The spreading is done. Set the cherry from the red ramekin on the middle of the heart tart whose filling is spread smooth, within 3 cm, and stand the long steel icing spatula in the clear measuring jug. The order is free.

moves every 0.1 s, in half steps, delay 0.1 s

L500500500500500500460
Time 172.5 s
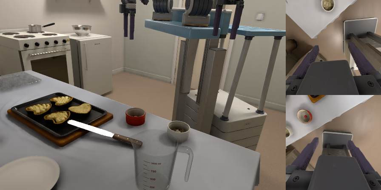C523 R487533497500600500463500593080e512425549 L577521441500600500463500593080e568410496

R496500515 L484512498500500500460
R487500539 L459532493500500500462
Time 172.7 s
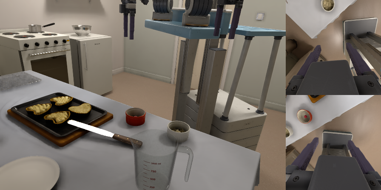C523 R487533497500600500463500593080e512425549 L577521441500600500463500593053e568410496

R480500564 L431554491
R472500580 L407572488
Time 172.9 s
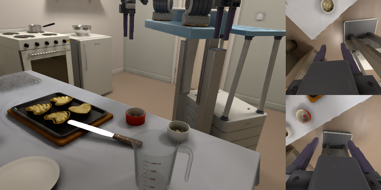C523 R486533500500600500463500593080e512424551 L573524440500600500463500593030e568410495

R472500587 L395584491
R469500590 L388590493
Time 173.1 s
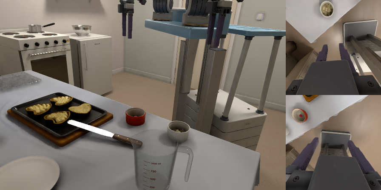C523 R484533507500600500463500593080e511422554 L566530439500600500463500593031e567411490

R471500592 L387592498
R471500592 L386592502
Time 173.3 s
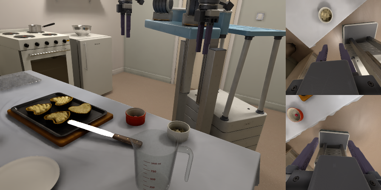C523 R481533514500600500463500593080e511420558 L557538439501600500463500593031e564413482

R471500592 L388592506
R469498590 L389592509
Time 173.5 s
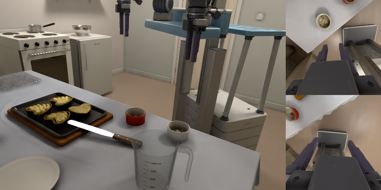C523 R479533522500600500463500593080e510418563 L547545439501600500463500593031e558416475

R473498586 L389592512
R475500580 L388594516
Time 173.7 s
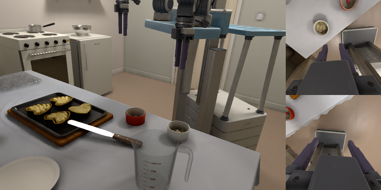C523 R476533529500600500463501593080e510417567 L538553439501600500463500593031e551421468

R481500559 L388596519
L391596521
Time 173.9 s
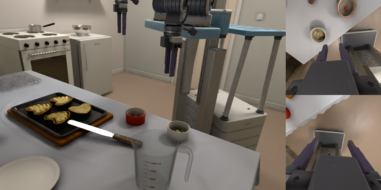C523 R474533536500600499463501593080e510416570 L529561441501600500463500593031e543426463

L396600522
L400602523
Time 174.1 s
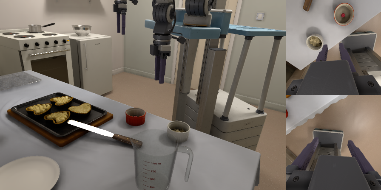C523 R473533538500600500463500593080e510415572 L520569442501600500463500593031e534433460

L407608524
R500500500 L414614522
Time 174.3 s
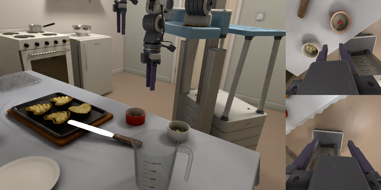C523 R473533538500600500463500593080e510415572 L514575444501600500463500593031e525440458

L431614520
L450608514
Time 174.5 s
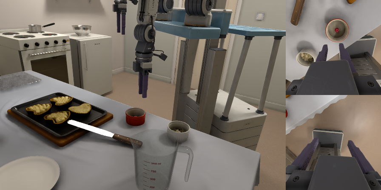C523 R473533538500600500463500593080e510415572 L505587446501600500463500593031e517449457

L471580511
L488546506
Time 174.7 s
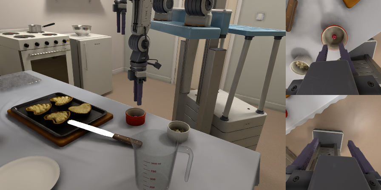C523 R473533538500600500463500593080e510415572 L501594447501600500463500593031e511458456

hold
hold
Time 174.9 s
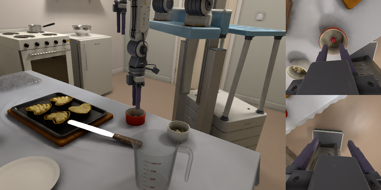C523 R473533538500600500463500593080e510415572 L500599448500600500463500593031e509463456

hold
L500520500
L500540500
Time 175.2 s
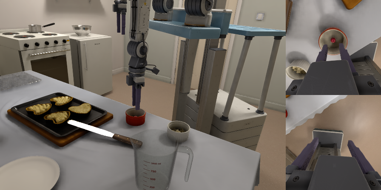C523 R473533538500600500463500593080e510415572 L500600448500600500463500593031e508464456

L500556500
L498558499
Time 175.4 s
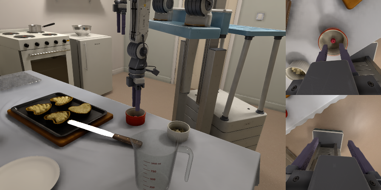C523 R473533538500600500463500593080e510415572 L500602448500600500463500593031e508466455

L498552499
L498544499
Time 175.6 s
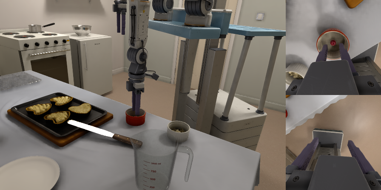C523 R473533538500600500463500593080e510415572 L500607448500600500463500593031e507471454

L498534499
L500526500
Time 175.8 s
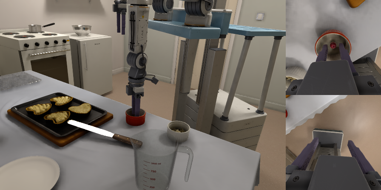C523 R473533538500600500463500593080e510415572 L499611448500600500463500593031e506475454

L500516500
hold
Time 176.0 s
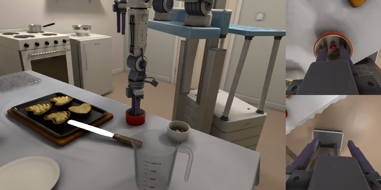C523 R473533538500600500463500593080e510415572 L499614448500600500463500593031e506477453

hold
L500500500500500500497
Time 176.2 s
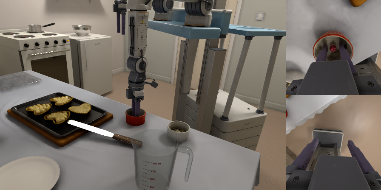C523 R473533538500600500463500593080e510415572 L499615448500600500463500593031e506478453

L500500500500500500496
hold
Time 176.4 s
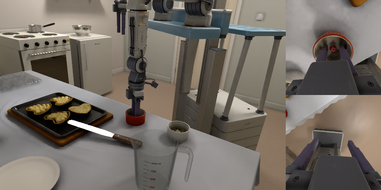C523 R473533538500600500463500593080e510415572 L499615448500600500463500593028e506478453

L500498500500500500497
hold
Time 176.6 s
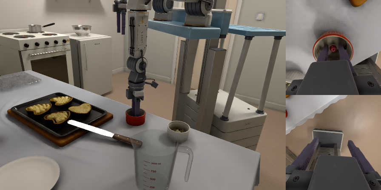C523 R473533538500600500463500593080e510415572 L499615448500600500463500593027e506478453

L500498500500500500497
hold
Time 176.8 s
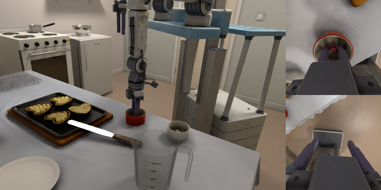C523 R473533538500600500463500593080e510415572 L499615448500600500463500593024e506478453

L500500500500500500497
hold
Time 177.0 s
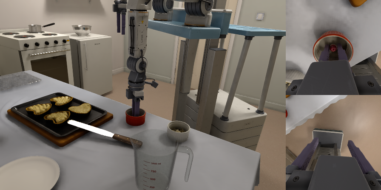C523 R473533538500600500463500593080e510415572 L499615448500600500463500593021e506478453

L500500500500500500497
hold
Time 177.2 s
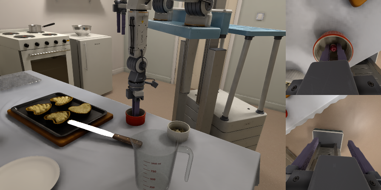C523 R473533538500600500463500593080e510415572 L499615448500600500463500593018e506478453

hold
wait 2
L500474500
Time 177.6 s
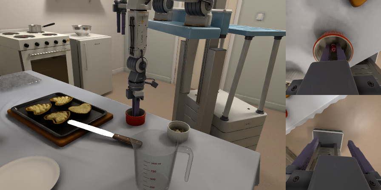C523 R473533538500600500463500593080e510415572 L499615448500600500463500593016e506478453

L498444499
L487410500
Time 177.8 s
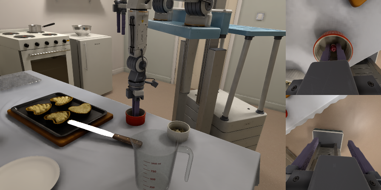C523 R473533538500600500463500593080e510415572 L499613448500600500463500593016e506478453

L473396502
L441408504
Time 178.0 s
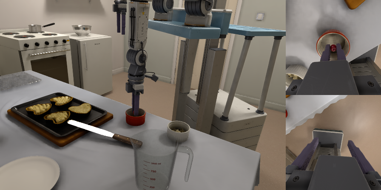C523 R473533538500600500463500593080e510415572 L499608448500600500463500593016e507471454

L413430507
L387460510
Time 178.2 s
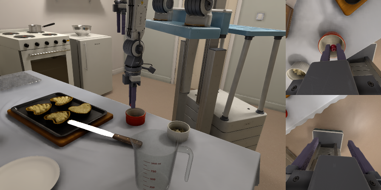C523 R473533538500600500463500593080e510415572 L494597448500600500463500593016e507463457

L375480511
L372492511
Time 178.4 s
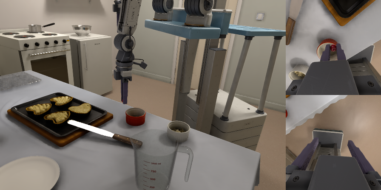C523 R473533538500600500463500593080e510415572 L484594449500600500463500593016e505461462

L370498510
L370500510
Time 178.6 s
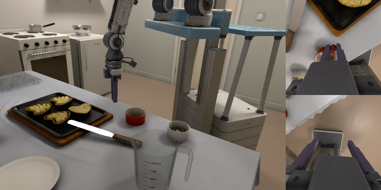C523 R473533538500600500463500593080e510415572 L473594449500600500463500593016e501463465

L370502510
L370506510
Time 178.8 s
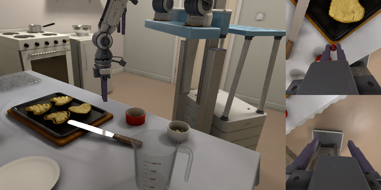C523 R473533538500600500463500593080e510415572 L463594450500600500463500593016e498467468

L375512511
L394528508
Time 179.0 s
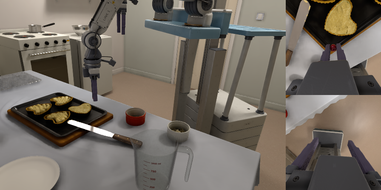C523 R473533538500600500463500593080e510415572 L452594451501600500463500593016e495473471

L419538505
L453534501
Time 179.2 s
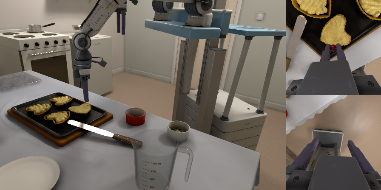C523 R473533538500600500463500593080e510415572 L443597452501600500463500593016e492481473

hold
hold
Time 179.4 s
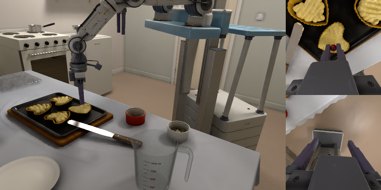C523 R473533538500600500463500593080e510415572 L440599452501600500463500593016e491488474

hold
hold
L500514500
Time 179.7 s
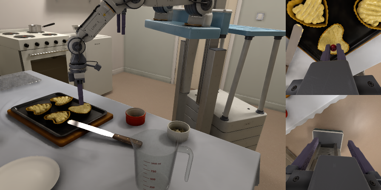C523 R473533538500600500463500593080e510415572 L439600452500600500463500593016e491490474

L500528500
L500534500
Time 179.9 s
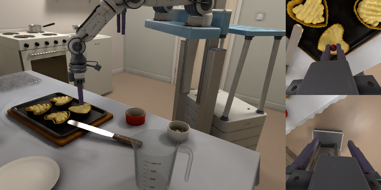C523 R473533538500600500463500593080e510415572 L439600452500600500463500593016e491490474

L500528500
L500516500
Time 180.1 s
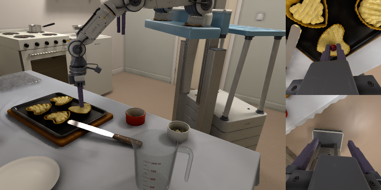C523 R473533538500600500463500593080e510415572 L439603452500600500463500593016e491493474

hold
hold
